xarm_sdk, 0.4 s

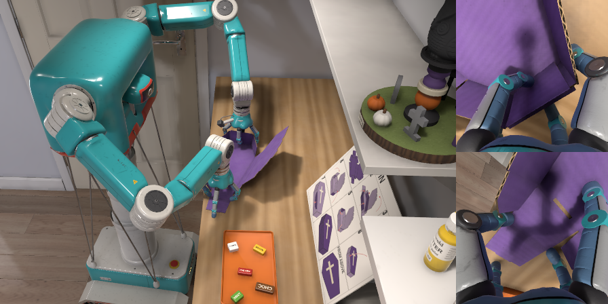R 409 -159 7, 1 1 -100, 99 -10 1, 61, tips 0 -37 117, 78 0 121, 0 37 118, -80 0 120. L 441 127 16, 1 -6 -100, -99 11 -2, 101, tips 0 58 123, 6 0 121, 0 -56 123, -13 0 123. Base. Camera 558 -1050 998, -10 74 -66, 99 14 1
right.set_servo_cartesian([409.1, -159.1, 7.4, 179.6, -0.8, 84.0])
right.set_gripper_position(409)
right.move_thumb(0.0, -36.7, 117.5)
right.move_index(78.0, 0.0, 120.8)
right.move_middle(0.0, 37.4, 117.7)
right.move_ring(-80.0, 0.0, 119.9)
left.set_servo_cartesian([441.0, 127.1, 16.2, -179.0, -3.6, -96.2])
left.set_gripper_position(679)
left.move_thumb(0.0, 58.4, 122.7)
left.move_index(5.6, 0.0, 120.8)
left.move_middle(0.0, -55.8, 122.9)
left.move_ring(-12.8, 0.0, 122.9)
base.move(0.0, 0.0, 0.0)

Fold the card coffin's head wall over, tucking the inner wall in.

right.set_servo_cartesian([408.3, -160.6, -0.4, 179.7, 0.2, 83.8])
right.set_gripper_position(310)
right.move_thumb(0.0, -21.8, 111.7)
right.move_index(77.0, 0.0, 121.5)
right.move_middle(0.0, 15.8, 109.6)
right.move_ring(-77.4, 0.0, 121.3)
left.set_servo_cartesian([441.7, 127.0, 16.4, -179.0, -3.7, -96.2])
left.set_gripper_position(518)
left.move_thumb(0.0, 51.4, 122.7)
left.move_index(-10.1, 0.0, 109.9)
left.move_middle(0.0, -49.8, 122.9)
left.move_ring(2.8, 0.0, 114.0)
